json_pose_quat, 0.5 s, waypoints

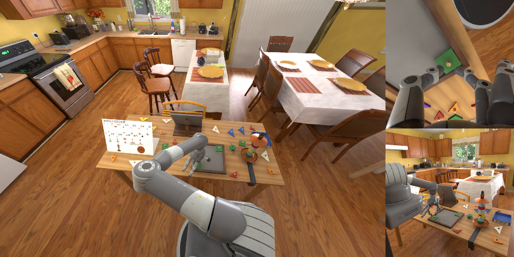R 489 180 68, -5 3 -100, -81 59 6, 24, tips 0 -26 176, 30 114 166, 0 22 178, -30 115 164. Base. Camera 18 165 1001, 66 7 -75, 11 -99 0
{"arm": {"position": [0.489, 0.180, 0.068], "rotation": [0.013, 0.453, -0.891, -0.025], "gripper": 0.024, "thumb": [0.000, -0.026, 0.176], "index": [0.030, 0.114, 0.166], "middle": [0.000, 0.022, 0.178], "ring": [-0.030, 0.115, 0.164]}, "base": [0.000, 0.000, 0.000]}

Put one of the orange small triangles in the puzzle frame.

{"arm": {"position": [0.531, 0.263, 0.080], "rotation": [0.020, 0.691, -0.722, -0.021], "gripper": 0.023, "thumb": [0.000, -0.024, 0.176], "index": [0.030, 0.123, 0.158], "ring": [-0.030, 0.124, 0.157]}}
